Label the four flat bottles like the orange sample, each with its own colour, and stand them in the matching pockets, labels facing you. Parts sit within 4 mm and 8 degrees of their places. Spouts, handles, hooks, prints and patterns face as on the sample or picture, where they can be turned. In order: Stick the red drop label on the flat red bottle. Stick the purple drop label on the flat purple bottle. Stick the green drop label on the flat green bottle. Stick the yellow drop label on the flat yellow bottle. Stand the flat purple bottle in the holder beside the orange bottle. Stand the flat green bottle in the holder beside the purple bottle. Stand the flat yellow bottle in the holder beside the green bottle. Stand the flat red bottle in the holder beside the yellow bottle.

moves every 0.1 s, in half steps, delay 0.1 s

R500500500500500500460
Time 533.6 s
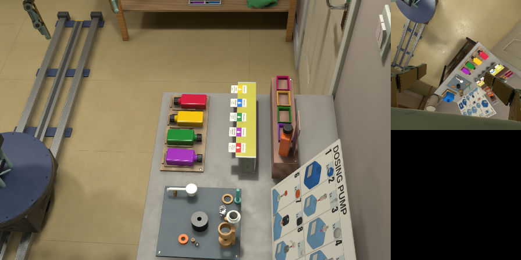C553 R409699488515596478591495541176e307540512

R509508495502502499460
R523522486503504495460
R542542475505506491460
R557558465507510486460
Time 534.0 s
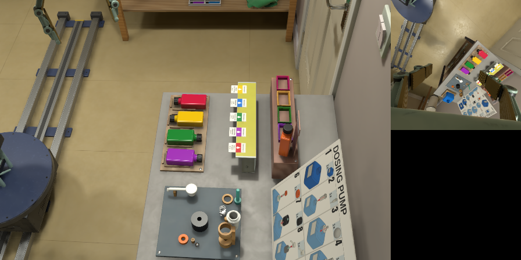C553 R412702486517596479592493539142e310541512

R573570457507512481460
R581580450508512478460
R584584448509512477460
R584586448511514475460
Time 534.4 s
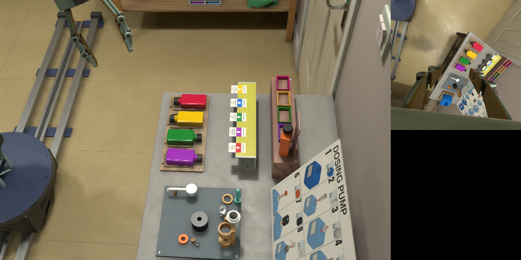C553 R427717477526595483593480531084e325548505

R586584447509514474460
R587582448511512473470
R582578452509510474500
R574570451509510477500
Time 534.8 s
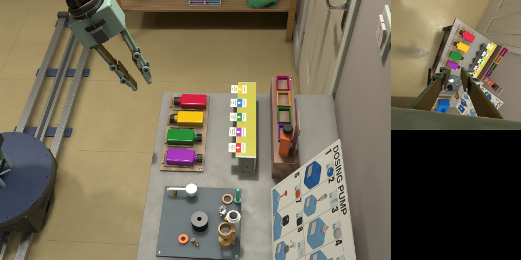C553 R445735467539591487591464519033e344560495

R569564455509510477500
R576566447509510474500
R583574444511510473500
R587582445510510471500
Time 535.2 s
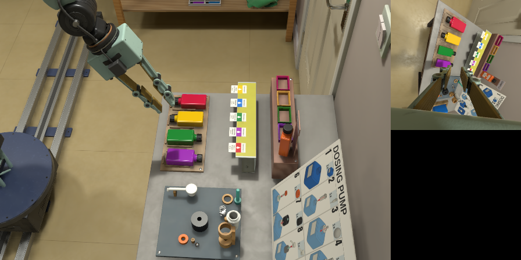C553 R460750458551586490586450510033e359573485

R587582448511510470500
R588580453511510470500
R589578457510508468500
R588568468507506471500
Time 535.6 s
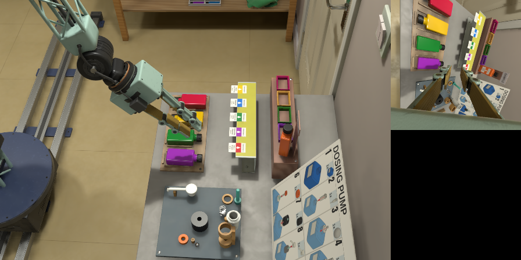C553 R478766447564576493576435499033e374592472

R582556476505504475500
R565536487502502480500
R545524494501500486500
R523510499499500490500
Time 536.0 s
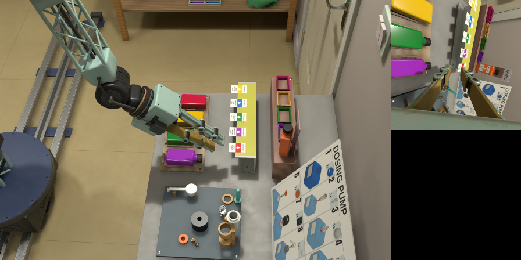C553 R493777443574567494566425495033e385611465

hold
R501500502
hold
hold
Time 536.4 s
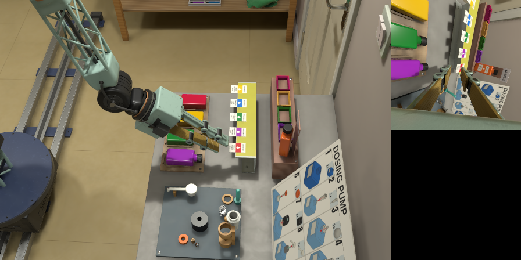C553 R495778443576564494564424495033e387614465

R507504502
R516508500
R526510499
R531506497
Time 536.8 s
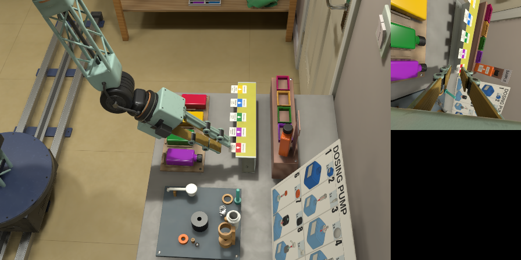C553 R497779443576564494564423495033e388616465

R526502497
R519500497500500500467
R507498499
R506500501
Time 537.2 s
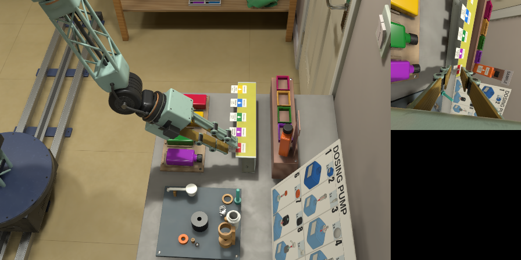C553 R502779443576565494564424495033e390618465

hold
hold
hold
hold
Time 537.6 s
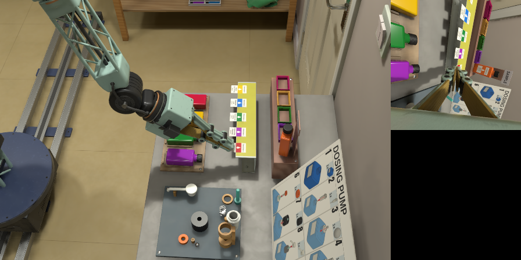C553 R502779443576565494564424495000e390618466

hold
R494482499
R488464502502502499500
R482452510510510502500
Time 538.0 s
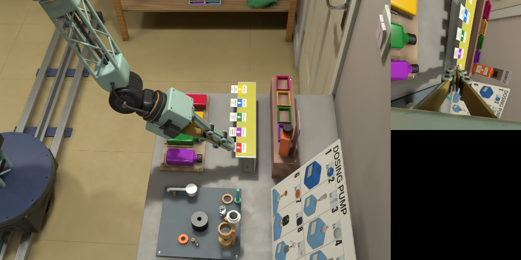C553 R502777443577564494563423495000e390618466

R474454516519520507500
R472468526531534516500
R471478534541544521500
R471482543544552521500
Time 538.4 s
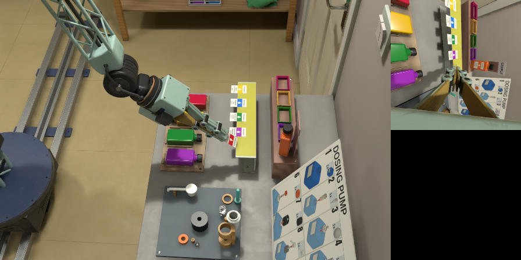C553 R497770446572569492565430471000e385608470

R472486544544556521500
R476492540537550519500
R484496531526538515500
R491498523519528510500
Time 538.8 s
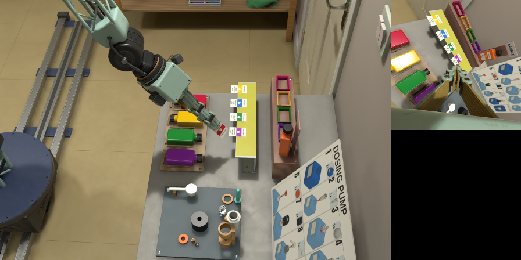C553 R491767455559580489555451432000e382599479

R494500521518526509500
R491500518516526507500
R491502520515524508500
R491502523515528508500
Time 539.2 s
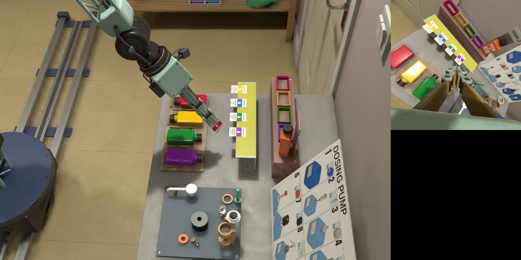C553 R490767458552585489543463417000e382597484

R492502528519536510500
R490504532523544512500
R488504536524548514500
R488504539523550515500
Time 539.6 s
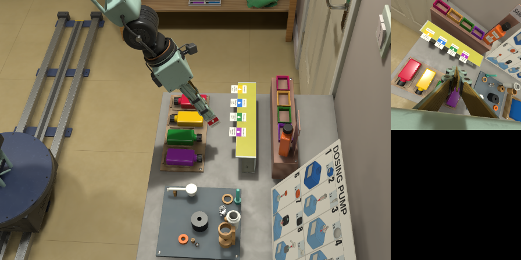C553 R487767464543590489520478404000e382597488

R488508542521552516500
R488508539520556515500
R486508543521564516500
R486508546523570518500
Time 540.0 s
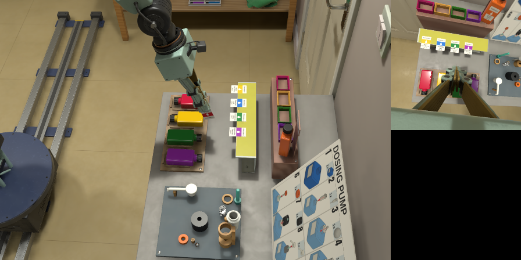C553 R485769472529595489483494402000e385598494

R486510548519576520500
R485512551518580521500
R482514554515582524500
R482518554513582525500
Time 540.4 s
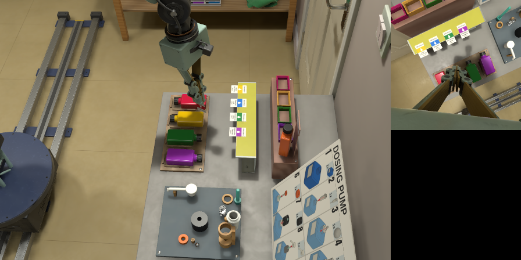C553 R482771483509599491433500426000e389603499

R479520556509582526500
R477526556505582527500
R475526555502576527500
R477526550501564526500
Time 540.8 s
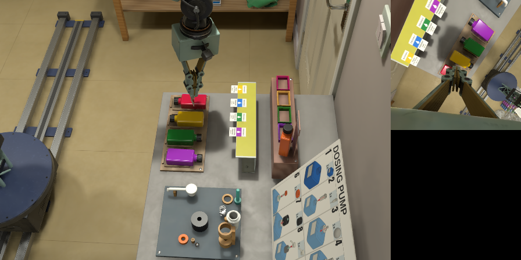C553 R477775494487599497404487475000e396614504

R479522541500550521500
R485518528500534516500
R492512515501520510500
R497506505
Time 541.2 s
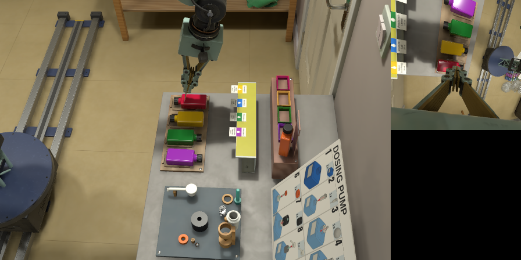C553 R473779502474596502404474507000e402624506

R498502501
R500498500
hold
hold
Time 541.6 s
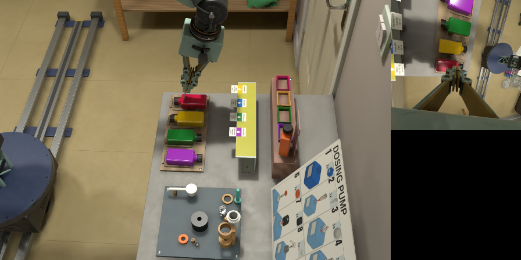C553 R473779502473596503404473509000e403626506

R502510499499500498500
R504520499499500496500
R514522498498500486500
R523518499498500476500
R523518499497500471500
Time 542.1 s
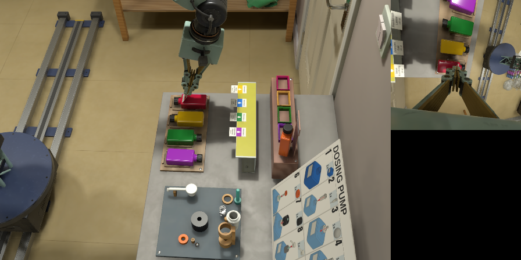C553 R474782502476597502403476509000e403626506

R517524499497500471500
R509526498497500474500
R503522500499500477500
R498516501500500487500
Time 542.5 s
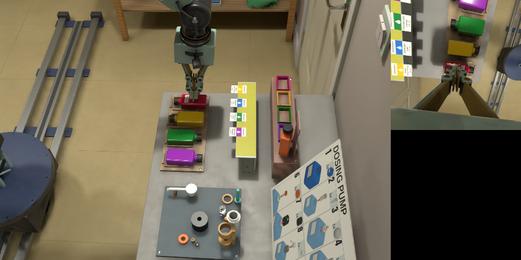C553 R478787502494600500401494509000e399619507

R500510500
hold
R503508500
hold
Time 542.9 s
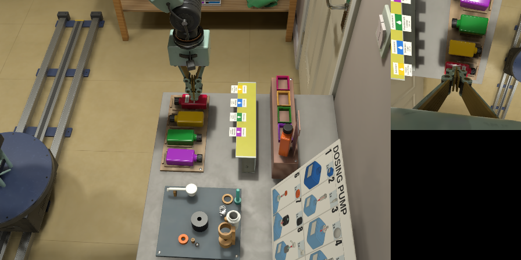C553 R478789502500600500400500509000e398617507

hold
R500504500500500500514
R500500500
hold
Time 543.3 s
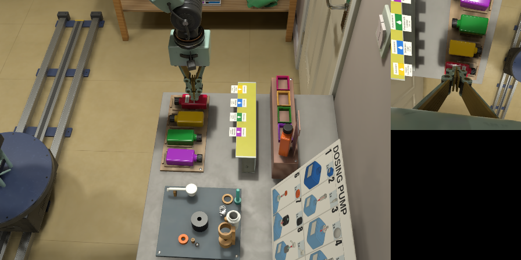C553 R478789502500600500400500509000e398617507

hold
hold
hold
hold
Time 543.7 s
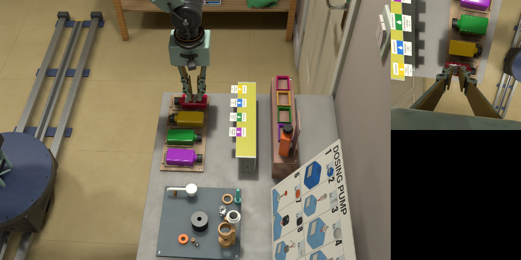C553 R478789502500600500400500509020e398617507

hold
hold
hold
hold
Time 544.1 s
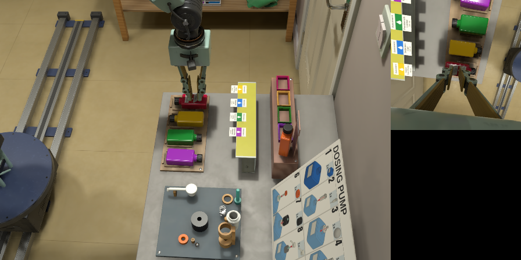C553 R478789502500600500400500509020e398617507

hold
hold
hold
R503506500
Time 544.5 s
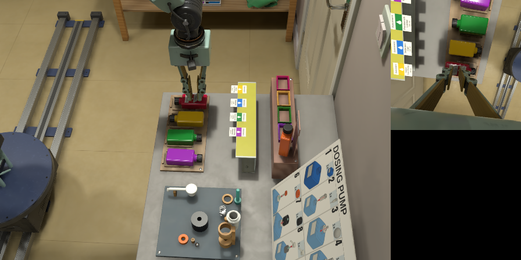C553 R478789502500600500400500509020e398617507

R506514501
R506518501
R506516501
hold
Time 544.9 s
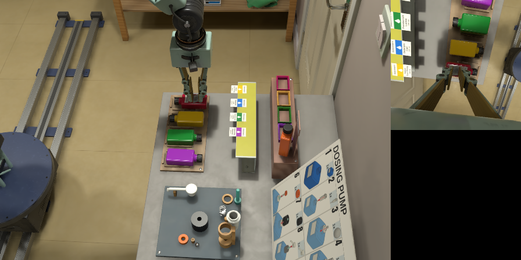C553 R479791502499600500400499509020e399619507

R503508500500500497512
R503506500
R500502500
hold
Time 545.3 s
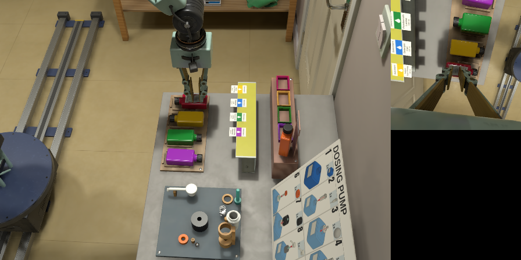C553 R479791502500600500400500509026e399620507

hold
hold
R500494500
R497488503
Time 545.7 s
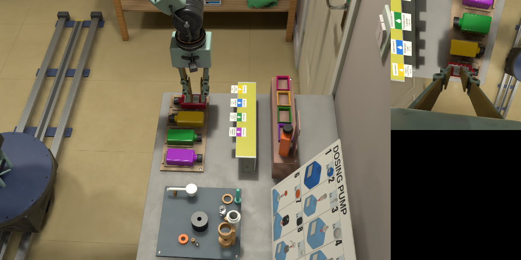C553 R479791502500600500400500509032e399619507

R484488503
R473496505
R478510502
R490520501
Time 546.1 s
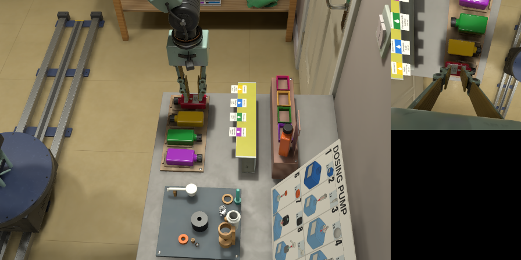C553 R476789502501600500400501509032e398616507

R500518500
hold
hold
R502490499
